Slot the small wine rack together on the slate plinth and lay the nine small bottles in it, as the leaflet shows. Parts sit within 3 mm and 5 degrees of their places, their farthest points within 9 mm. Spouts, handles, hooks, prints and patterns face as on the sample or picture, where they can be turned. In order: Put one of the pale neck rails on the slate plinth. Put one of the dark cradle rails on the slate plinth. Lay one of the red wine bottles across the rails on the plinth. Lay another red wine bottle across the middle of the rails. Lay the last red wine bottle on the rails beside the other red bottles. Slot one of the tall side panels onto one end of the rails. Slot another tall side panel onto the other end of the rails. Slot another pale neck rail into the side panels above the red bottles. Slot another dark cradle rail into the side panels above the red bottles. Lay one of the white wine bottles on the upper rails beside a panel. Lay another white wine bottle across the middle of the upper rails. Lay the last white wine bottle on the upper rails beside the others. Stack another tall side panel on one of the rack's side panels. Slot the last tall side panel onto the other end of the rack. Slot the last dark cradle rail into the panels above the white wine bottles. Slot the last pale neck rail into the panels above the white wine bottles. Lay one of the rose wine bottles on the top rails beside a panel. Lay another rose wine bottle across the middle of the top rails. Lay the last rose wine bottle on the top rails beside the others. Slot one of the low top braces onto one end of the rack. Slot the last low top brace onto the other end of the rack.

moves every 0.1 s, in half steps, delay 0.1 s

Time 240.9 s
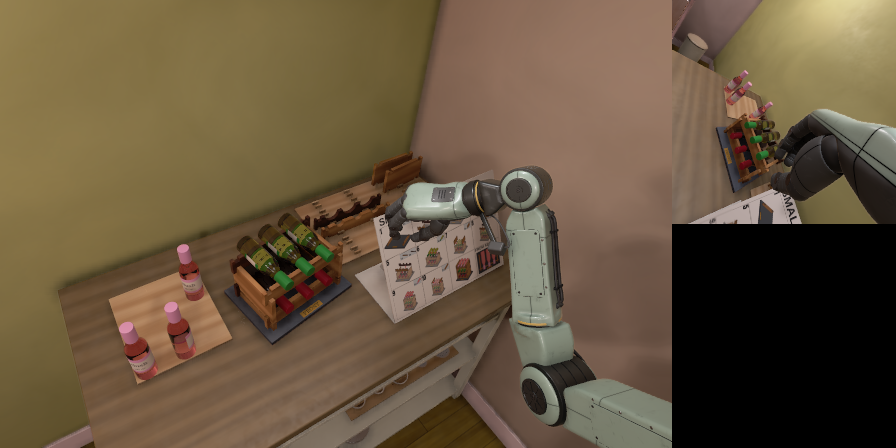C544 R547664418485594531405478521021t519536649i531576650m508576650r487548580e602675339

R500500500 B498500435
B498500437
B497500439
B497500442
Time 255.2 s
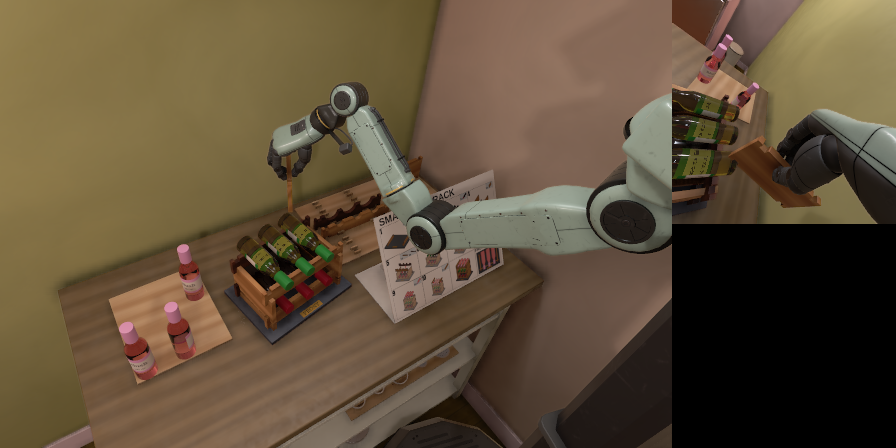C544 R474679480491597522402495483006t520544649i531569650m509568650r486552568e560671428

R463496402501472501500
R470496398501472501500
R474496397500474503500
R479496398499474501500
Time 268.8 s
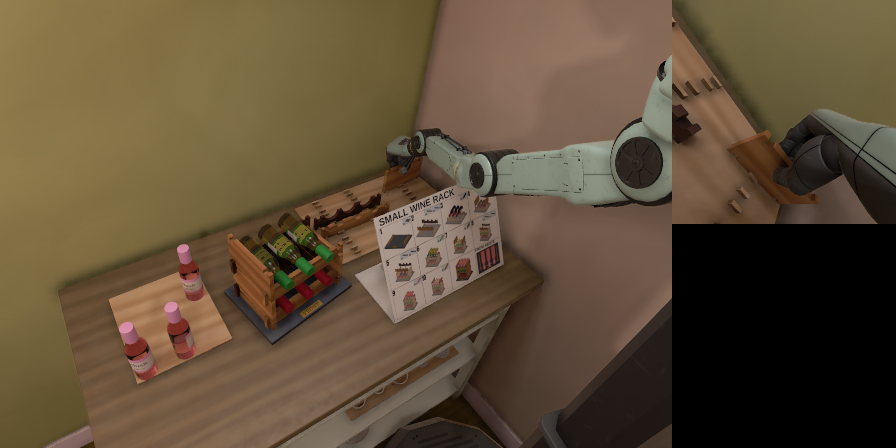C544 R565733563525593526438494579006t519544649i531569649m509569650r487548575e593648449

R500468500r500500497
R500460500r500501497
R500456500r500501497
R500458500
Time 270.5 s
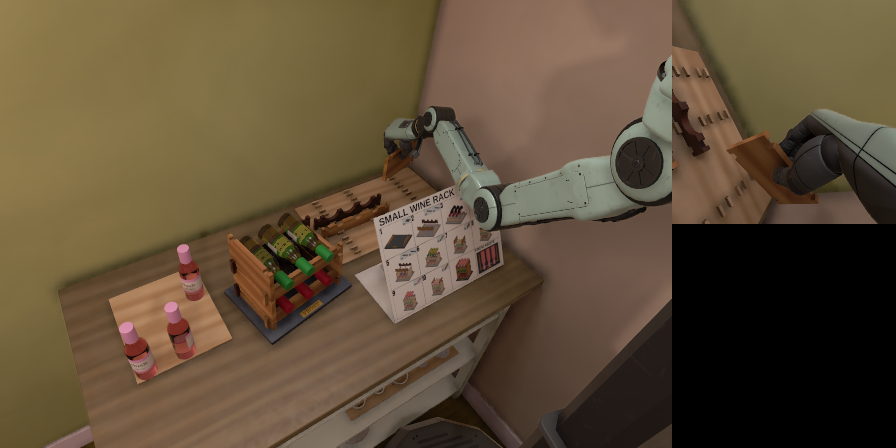C544 R558710551518593533421494561006t519544649i531569650m509569650r486552568e596661436

R449472419497464500500
R448472418499464501500
R449472416499464501500
R448472415497464500500
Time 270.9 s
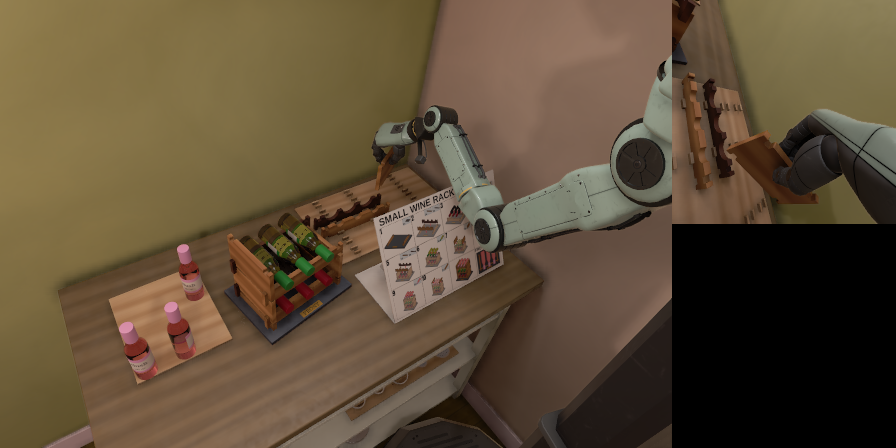C544 R546703533508593536407494537006t519544649i531569650m509569650r486552568e597668427

R449474416497464500500
R448474415497464500500
R448474415499464499500
R447474416497464500500
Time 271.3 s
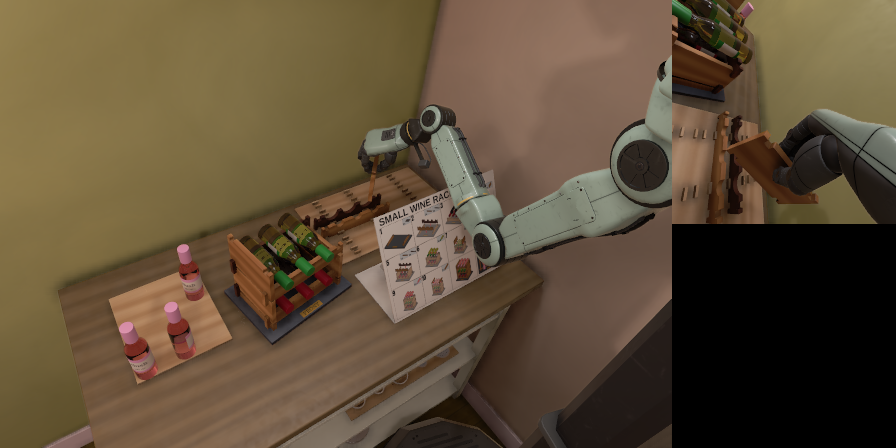C544 R534697515498593537401494510006t519544649i531569650m509569650r486552568e596671420

R448474415499462501500
R449474416499462501500
R448476418497464500500
R448476418497464500500
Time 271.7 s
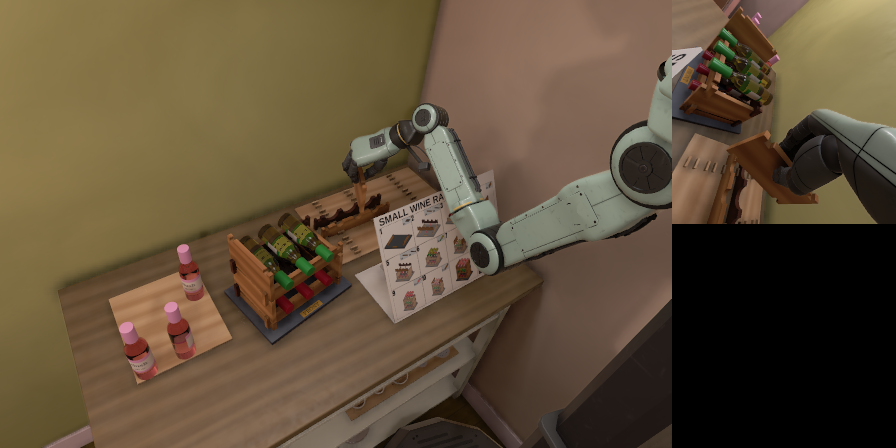C544 R523691496488593535402494482006t519544649i531569650m509569650r486552568e593673416

R451476418497464500500
R451478418497464500500
R451480421499462501500
R452484425499462501500
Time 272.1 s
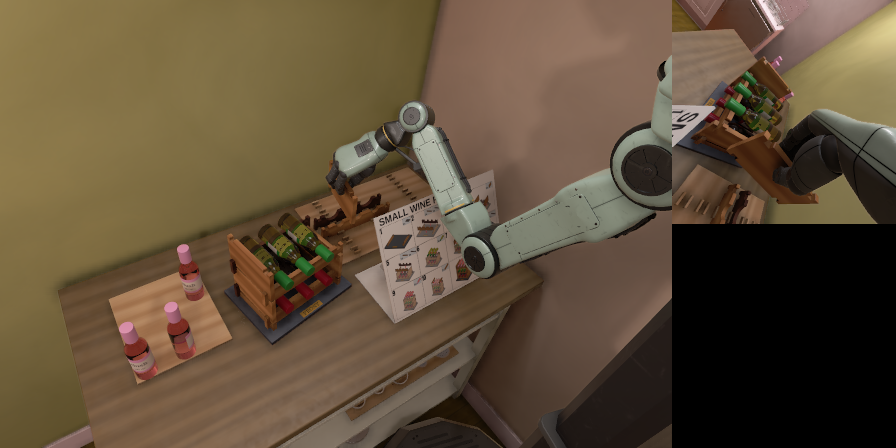C544 R511686477479593530410495456006t519544649i531569650m509569650r486552568e589673414

R457488431497464500500
R465498443497468500500
R473506457499472501500
R483518475500482500500
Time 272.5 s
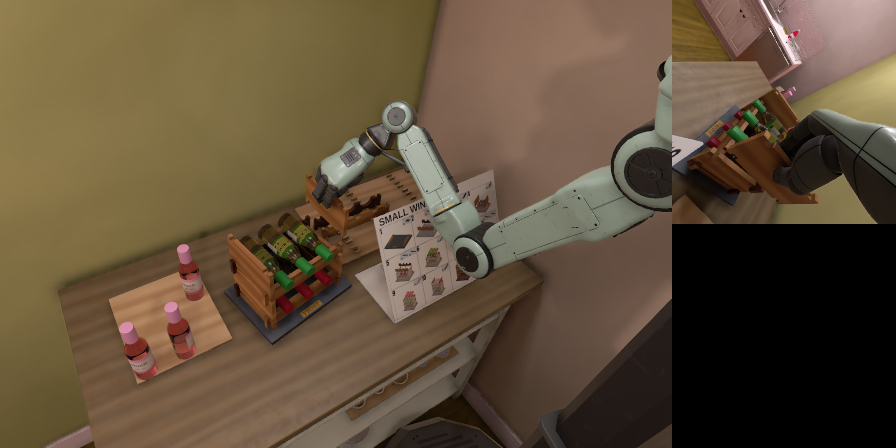C544 R502685463472593523425494434006t519544649i531569650m509569650r486552568e584672413

R494526487500490500500
R497530494
R499526499
R500514500
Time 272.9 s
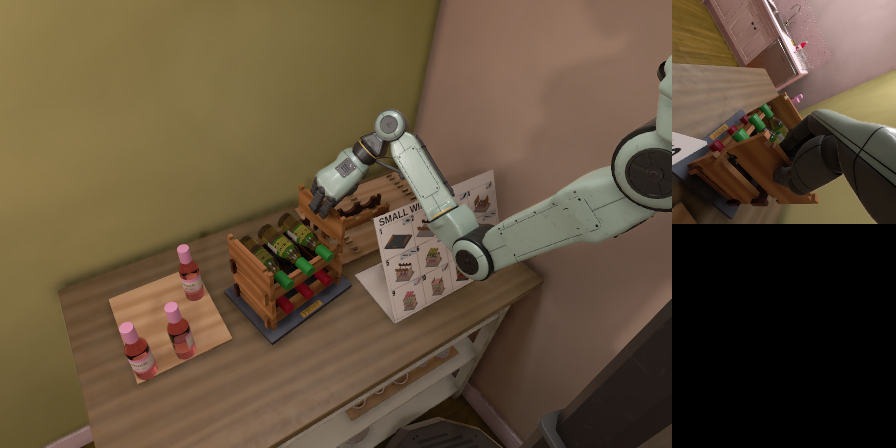C544 R500691460471593521430494429006t519544649i531569650m509569650r486552568e583672412

hold
hold
R503504500
R504508502499498501500
R503508500
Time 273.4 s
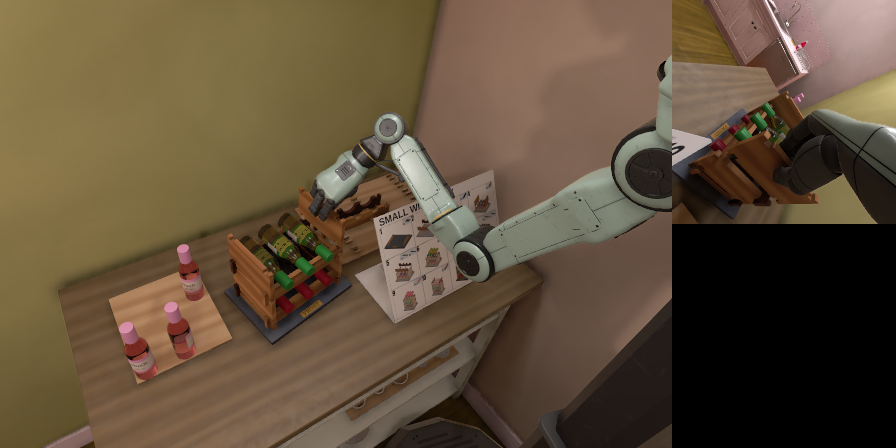C544 R500692460471593521430494429006t519544649i531569650m509569650r486552568e584673411

R500508500
R500510500
R501510499
R501508499
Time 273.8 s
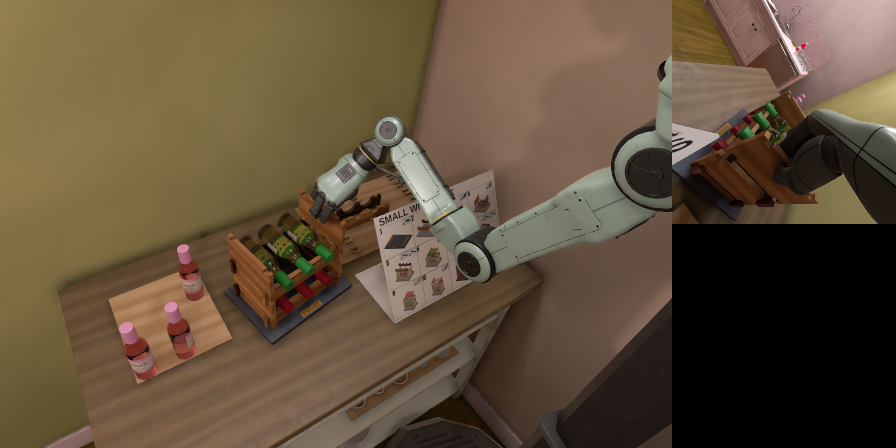C544 R500694460470593520430493428006t519544649i531569650m509569650r486552568e584673411

hold
hold
hold
R501502501
R501504501501502499500
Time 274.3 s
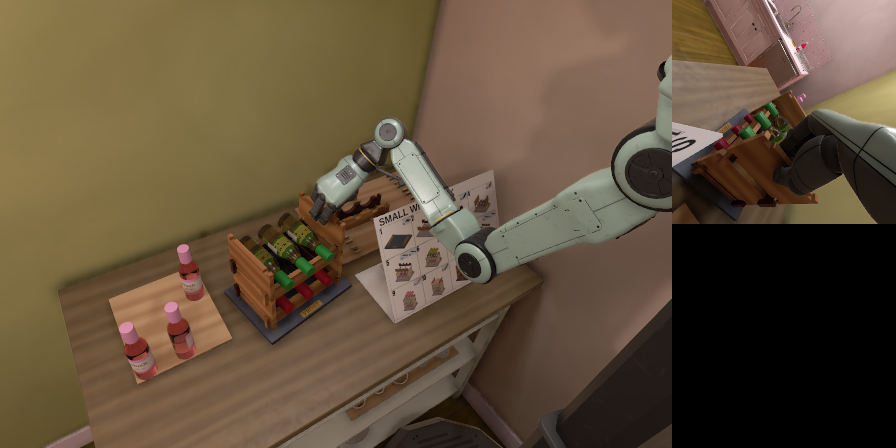C544 R501695460470593520430493428006t519544649i531569650m509569650r486552568e585673410

R501506499
R501510499
R500512500
R500512500
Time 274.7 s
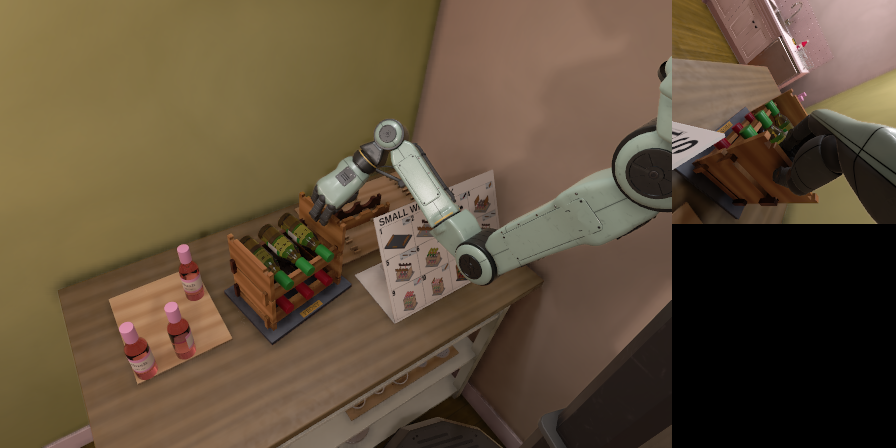C544 R501696460471593521430494429006t519544649i531569650m509569650r486552568e585673410

R500508500
R500508500
R500506500
R501506499t504525490i498488495
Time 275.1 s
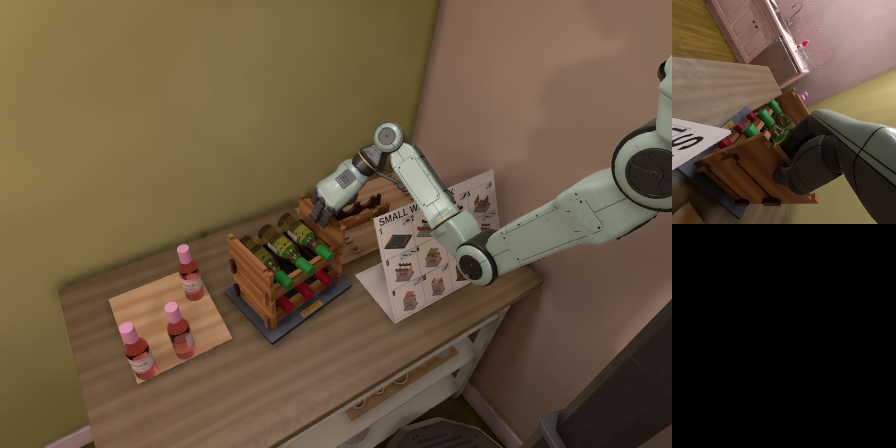C544 R501698460471593521430494429006t519544649i531569650m509569650r486552568e585674410

R501506499
R500506500
hold
hold
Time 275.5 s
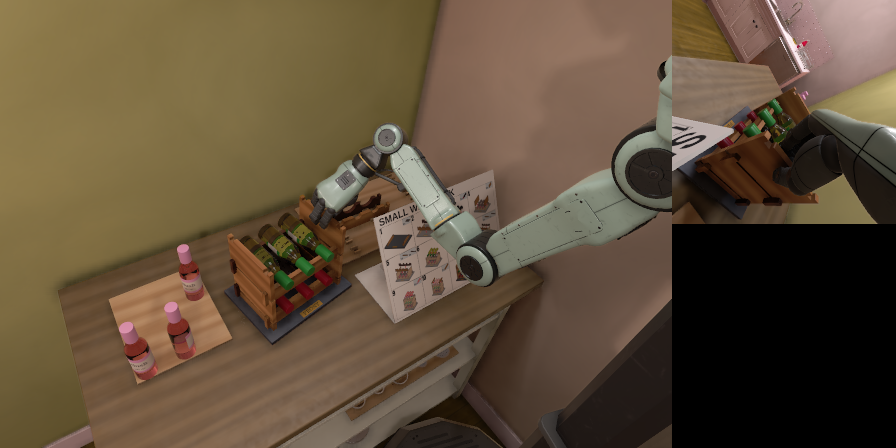C544 R501699460470593521430494429006t519544649i531569650m509569650r486552568e585674409

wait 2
Rt502513496i499494498m499494497
R500502500t500499500i500499500m500499500
Ri500501500m500501500
hold
Rt500500499i500501500m500501500
Ri500501500m500501500
Rt500495500i500505500m500505500r500500501
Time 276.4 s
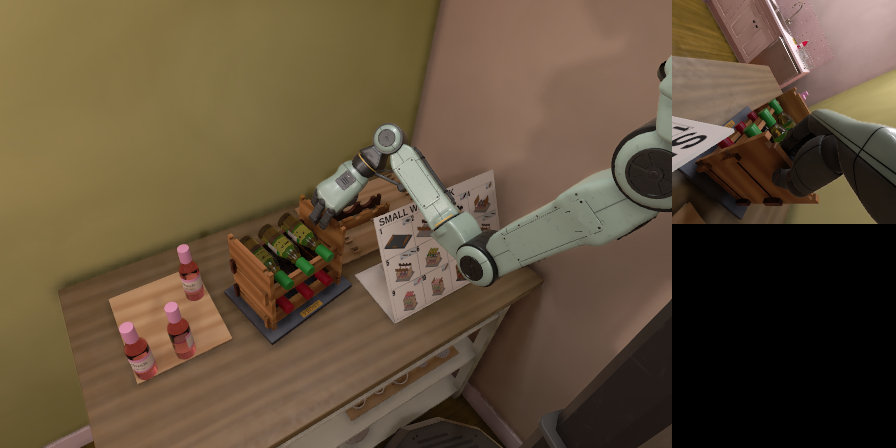C544 R501699460471593521430494429010t519541648i531571650m509571650r486552568e585674409

Rt500493500i500508499m500507499r500498505
Rt500495501i500506500m500505500r500497508
R500496500i500502500r500497508
R500480500m499500500r500499506
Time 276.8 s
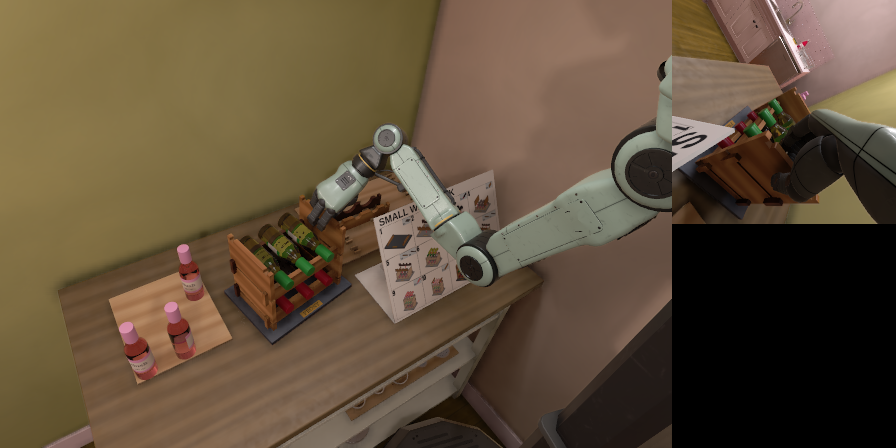C544 R501699460471593521430494429023t519535649i531578649m509577650r486549574e585674409

R500464500r500500504
R501450504499504499500
R504448510496510498500
R510460523493520498500
